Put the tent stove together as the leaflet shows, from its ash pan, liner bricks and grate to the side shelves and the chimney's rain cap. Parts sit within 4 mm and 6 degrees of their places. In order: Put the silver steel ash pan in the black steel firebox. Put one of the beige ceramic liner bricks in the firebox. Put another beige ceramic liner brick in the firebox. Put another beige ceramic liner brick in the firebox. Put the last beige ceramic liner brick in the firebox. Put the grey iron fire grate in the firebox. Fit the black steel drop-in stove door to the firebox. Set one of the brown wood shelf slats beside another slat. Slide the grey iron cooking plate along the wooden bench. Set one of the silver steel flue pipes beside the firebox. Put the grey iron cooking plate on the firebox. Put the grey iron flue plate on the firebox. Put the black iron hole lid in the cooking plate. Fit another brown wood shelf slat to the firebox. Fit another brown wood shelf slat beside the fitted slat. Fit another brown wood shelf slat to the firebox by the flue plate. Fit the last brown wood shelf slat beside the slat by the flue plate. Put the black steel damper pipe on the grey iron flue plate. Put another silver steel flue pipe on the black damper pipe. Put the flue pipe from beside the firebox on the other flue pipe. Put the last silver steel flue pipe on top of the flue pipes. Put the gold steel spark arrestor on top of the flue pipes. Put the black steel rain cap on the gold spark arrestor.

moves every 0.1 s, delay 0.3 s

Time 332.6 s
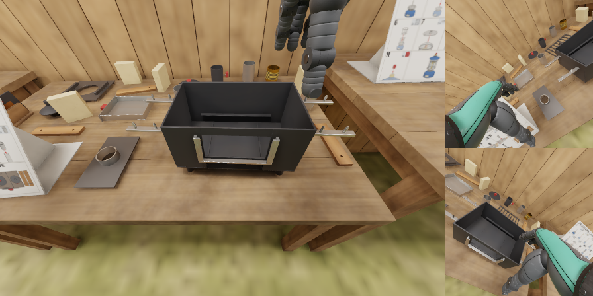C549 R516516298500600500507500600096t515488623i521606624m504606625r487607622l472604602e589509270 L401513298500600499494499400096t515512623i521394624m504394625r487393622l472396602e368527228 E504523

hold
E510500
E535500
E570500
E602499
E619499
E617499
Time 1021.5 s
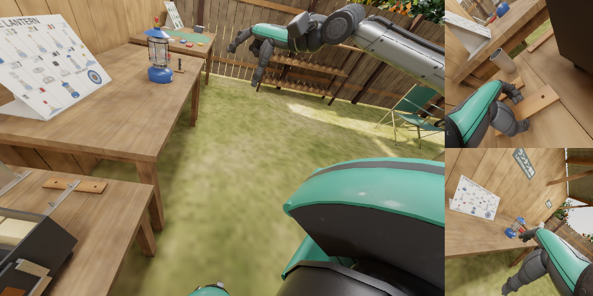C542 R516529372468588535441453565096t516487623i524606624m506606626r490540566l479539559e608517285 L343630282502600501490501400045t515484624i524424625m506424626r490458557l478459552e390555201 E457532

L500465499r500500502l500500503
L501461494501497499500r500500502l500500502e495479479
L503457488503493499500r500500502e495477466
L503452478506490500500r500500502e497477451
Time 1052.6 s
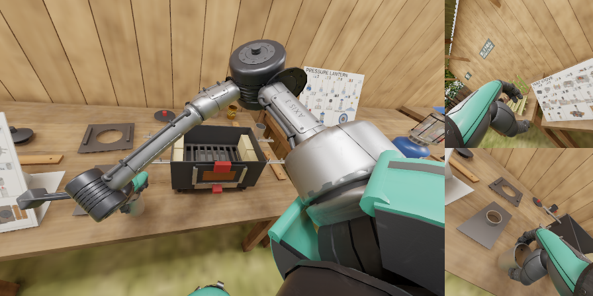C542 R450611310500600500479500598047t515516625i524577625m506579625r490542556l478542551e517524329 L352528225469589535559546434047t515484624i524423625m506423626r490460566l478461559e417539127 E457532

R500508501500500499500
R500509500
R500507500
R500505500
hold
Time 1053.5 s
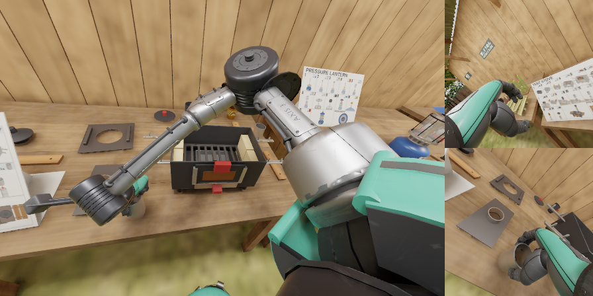C542 R449615310501600500479500598047t515516625i524577625m506579625r490542556l478542551e515526329 L352528225469589535559546434047t515484624i524423625m506423626r490460566l478461559e417539127 E457532

Rt501511498i499494499m500494499
Rt500499500i500501500m500501500r500499500
Rt500499500r500499500
Rt500499500i500502500m500502500
Rt500499500i500502500m500502500
Rt500495500i500506500m500506500r500500501l500499501
Rt500490500i500510500m500510500r500498503l501497503
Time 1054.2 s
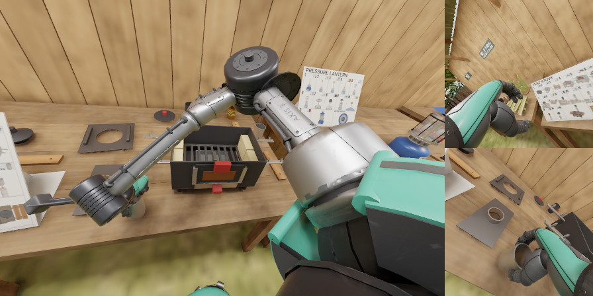C542 R449615310501600500479500598052t515513624i524579625m506580625r490542556l478542551e515526329 L352528225469589535559546434047t515484624i524423625m506423626r490460566l478461559e417539127 E457532

Rt500493500i500506500m500507500r500499506l501497506
Rt501497500m501502500r500499504l500499504
Rt501501500m501498500r500500503l500500502
Rr500500502l500500502
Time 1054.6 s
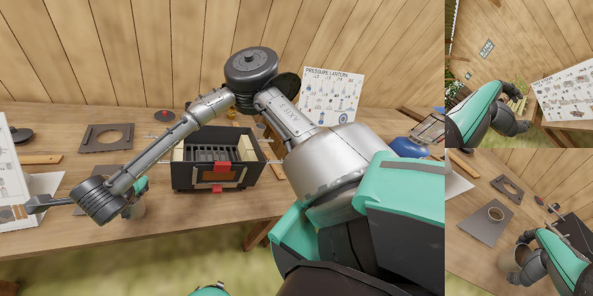C542 R449615310501600500479500598067t514506625i524587625m506588625r490540558l478540553e515526329 L352528225469589535559546434047t515484624i524423625m506423626r490460566l478461559e417539127 E457532

Rt500501500r500500502
Rr500500502
Rr500500502l501500502
Rr500500502
R500498499r500500502
R501494499l500500501
R500490500
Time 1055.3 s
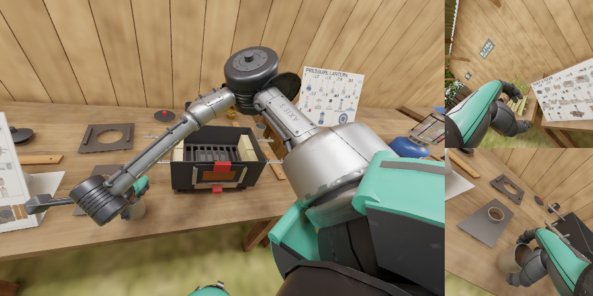C542 R449615310501600500479500598067t515506624i524587625m507588625r490540564l479539558e515526329 L352528225469589535559546434047t515484624i524423625m506423626r490460566l478461559e417539127 E457532

R500484500
R500478500
R500470500e507483499
R500465501e511480500
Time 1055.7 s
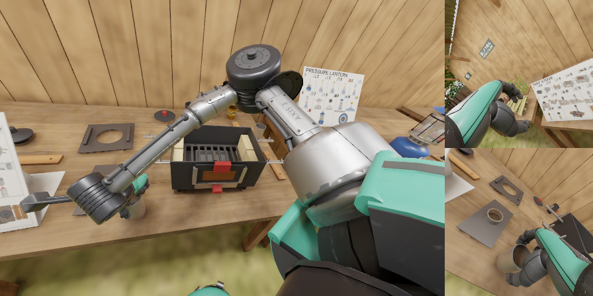C542 R449613310501600500479500598067t515506624i524587625m507588625r490540566l479539560e516526329 L352528225469589535559546434047t515484624i524423625m506423626r490460566l478461559e417539127 E457532

R497460505500497501500e516478500
R493460511499494503500
R484469526498489505500
R475482541497485507500
